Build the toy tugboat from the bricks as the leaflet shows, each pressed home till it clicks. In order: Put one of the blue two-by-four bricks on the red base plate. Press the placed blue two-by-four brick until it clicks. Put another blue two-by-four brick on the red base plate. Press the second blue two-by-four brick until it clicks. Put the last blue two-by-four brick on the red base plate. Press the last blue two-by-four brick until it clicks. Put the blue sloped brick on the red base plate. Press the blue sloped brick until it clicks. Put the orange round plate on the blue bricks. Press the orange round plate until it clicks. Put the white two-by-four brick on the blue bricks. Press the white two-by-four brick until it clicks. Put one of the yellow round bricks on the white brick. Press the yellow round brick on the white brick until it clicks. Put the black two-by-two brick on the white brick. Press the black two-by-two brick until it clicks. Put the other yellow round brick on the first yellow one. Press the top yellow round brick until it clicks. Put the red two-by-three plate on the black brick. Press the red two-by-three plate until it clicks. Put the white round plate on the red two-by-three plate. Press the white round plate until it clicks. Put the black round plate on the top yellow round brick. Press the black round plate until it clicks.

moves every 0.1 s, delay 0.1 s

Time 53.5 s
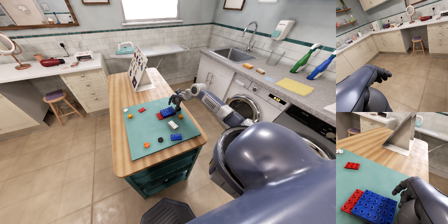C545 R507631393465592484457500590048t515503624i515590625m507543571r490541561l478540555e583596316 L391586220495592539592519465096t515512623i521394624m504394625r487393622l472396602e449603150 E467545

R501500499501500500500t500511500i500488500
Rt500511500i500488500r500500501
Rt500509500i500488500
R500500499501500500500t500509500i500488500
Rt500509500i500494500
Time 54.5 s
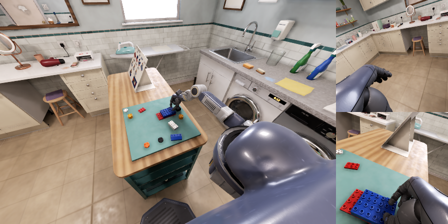C545 R507632393464592486457498590009t515529624i516561625m507544574r490540566l479539559e584598315 L391586220495592539592519465096t515512623i521394624m504394625r487393622l472396602e449603150 E467545

R501500499501501500500t500503499i500498499m499500500r500500499l499500500
Rt499497501i499506501m500500501r500500501l500500501
hold
R500500499501500501500r500500501
hold
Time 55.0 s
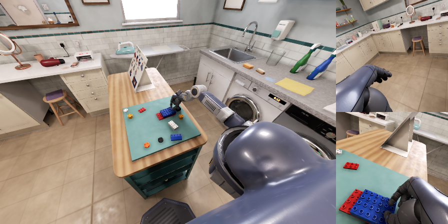C545 R507632393464592487458496591007t515531624i516562625m507544574r490540566l479539560e584598315 L391586220495592539592519466096t515512623i521394624m504394625r487393622l472396602e449603150 E467545

R501500499
R501500499
R500504499
R500508499
R501511499
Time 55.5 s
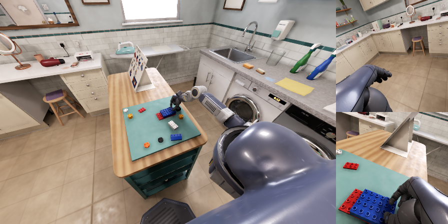C545 R508633393463592488458496591008t515531624i515563625m507544574r490540566l479539560e584599314 L391586220495592539592519466096t515512623i521394624m504394625r487393622l472396602e449603150 E467545

R501514499
R501517500
R501521500t498502500i500499500l500500499
R500520500t498506498i501493498m500500497r500500498l500500498
Rt496504499i500494498r500500497l501500497
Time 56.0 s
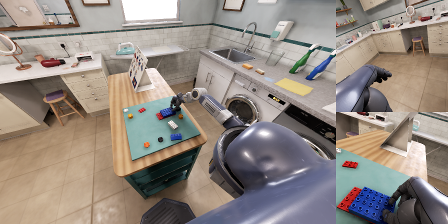C544 R508635395462592489458494591005t520533623i516563625m507544574r490540566l479539560e583601315 L391586220495592539592519466096t515512623i521394624m504394625r487393622l472396602e449604152 E467545

Rm500500497r500500497
Rm500500497r500500497l500501498
R500516499t496503500i500495499r500501498
R500502499499500499500t496504500i501494499r500501498l500501499e503498500
R500489500500500500500t496505499i501493498m500500499l500500499e505493501
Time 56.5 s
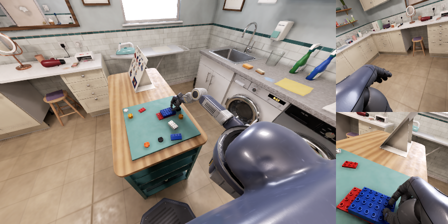C544 R508635395462592489458494591002t520536622i516561624m507544570r490540562l479540556e583601315 L391586220495592539592519466096t515512623i521394624m504394625r487393622l472396602e449603152 E467545

R500487501t498505499i501493499m500500498
Rt499491502i499507502m499499504r500499505l501498503
Rl501499504
R500498498t499491502m500499504
Rm500500502
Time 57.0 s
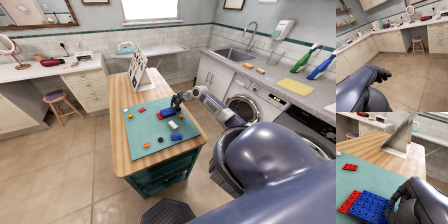C545 R508632394462592489458494591003t516534624i516561625m506543572r490540565l479539558e584599314 L391586220495592539592519465096t515512623i521394624m504394625r487393622l472396602e449603150 E467545

hold
R500499496500499500500t500493500i500506500
R501496485500495500500t500485500i499515500
R502495475500490499500t500478500i499522500
R502495470500484499500t500476500i500524500
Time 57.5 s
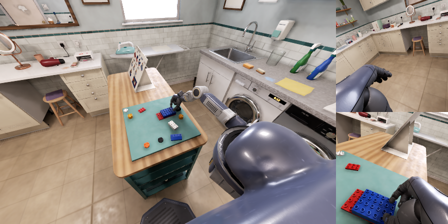C545 R508631391463592488455494589017t515525624i516569625m506543574r490540566l479539559e585599312 L391586220495592539592519465096t515512623i521394624m504394625r487393622l472396602e449603150 E467545

R502496469499479499500i500516500
R501496469499476499500
R501497469500475498500e504494501
R502498468500475498500e504494501
R502498467500475498500e501496502
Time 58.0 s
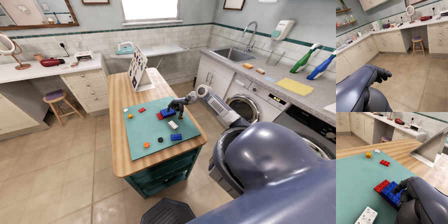C545 R509629374473593475424496565052t515501624i515593625m506543574r490540566l479539559e588599309 L391586220495592539592519465096t515512623i521394624m504394625r487393622l472396602e449603150 E467545

R501499468500475499500e500497503
R500500468500475499500
R500501467500476498500
R501502467500476498500
R501504468500477499500
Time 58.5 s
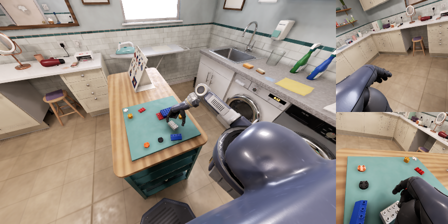C545 R511629356490594467403498523053t515500624i515593625m506543574r490540566l479539559e588597311 L391586220495592539592519466096t515512623i521394624m504394625r487393622l472396602e449603150 E467545

R501507471500480499500e500499501
R501510475500486499500
R501510482500492499500
R501506491
hold
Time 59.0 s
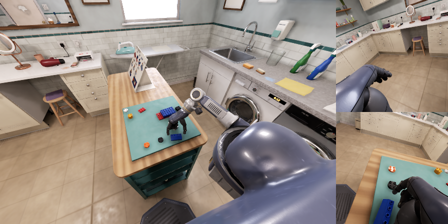C545 R512633341503594466400500491053t515500624i515593625m506543574r490540566l479539559e588598310 L391586220495592539592519466096t515512623i521394624m504394625r487393622l472396602e449603150 E467545

R500499499500500500500
hold
R500502500t500506500i500495500
R500508501
R500513501500499501500t500506500i500495500
R501513500t500505500i500495500
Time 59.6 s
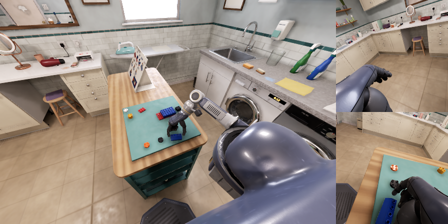C545 R512637341503594466401500489045t515506624i515588625m506543574r490540566l479539559e587600309 L391586220495592539592519466096t515512623i521394624m504394625r487393622l472396602e449603150 E467545

R501509499t500505500i500495500
R500504499501500500500t500505500i500495500
R500501499t500501500i500498500
Rt500511500i501489500m500500499r500500498l500500499
Rt501521498i502479498m500500497r500500497l500500497
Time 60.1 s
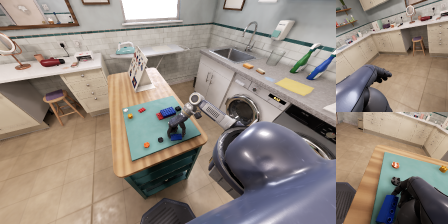C545 R512640341503594466401499489040t515509624i515585625m506543574r490540566l479539559e587601309 L391586220495592539592519466096t515512623i521394624m504394625r487393622l472396602e449603151 E467545

Rt501527496i502473496
R500496499m500500497r500500497l501500497
R500484499t501527495i502473495m500500497r500500497l501501498
R500477499m500500497l501501498e504488506
R500484499t502527496m500500497r500500497l500500498e503491505
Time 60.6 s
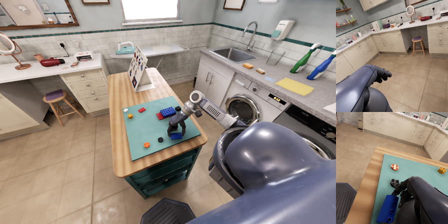C545 R512635341503594467401499489038t515511624i515583625m506543569r490540561l479540555e587600309 L391586220495592539592519466096t515512623i521394624m504394625r487393622l472396602e449603150 E467545

hold
Rm500500497r500501497l500500498
R501500500
R499499503500501500500m500500497l500501498
R493495511500505500500m500501498r499501498
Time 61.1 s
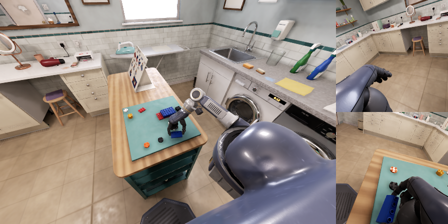C545 R512633341503594466401500489038t515510624i515583625m506543565r491541558l479540552e588598310 L391586220495592539592519465096t515512623i521394624m504394625r487393622l472396602e449603150 E467545

R488492520500510500500
R486492524500516500500
R485492524500521500500m500501499r500502499l500501499
R485492525500524500500e499497503
R484492525500525501500e499497503
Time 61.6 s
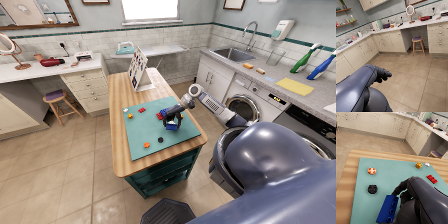C545 R504629353494594466402500517038t515510624i515583625m506545563r490542556l478541551e585597314 L391586220495592539592519466096t515512623i521394624m504394625r487393622l472396602e449603150 E467545

R484493525500524501500e498498503
R484495525500524500500e497498505
R484496526501525500500e497498505
R484497525501525501500
R484499525500524501500
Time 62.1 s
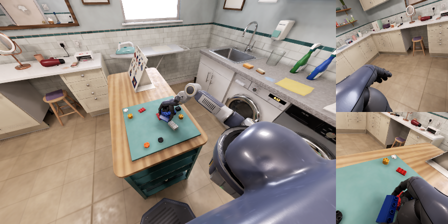C545 R493626370477594474423499564039t515510624i515583625m506545563r490543556l478541550e583596318 L391586220495592539592519466096t515512623i521394624m504394625r487393622l472396602e449603150 E467545

R484502525500524500500
R485507523500523500500
R487513519501520501500e490503506
R491518513501515500500
R496518506500509500500
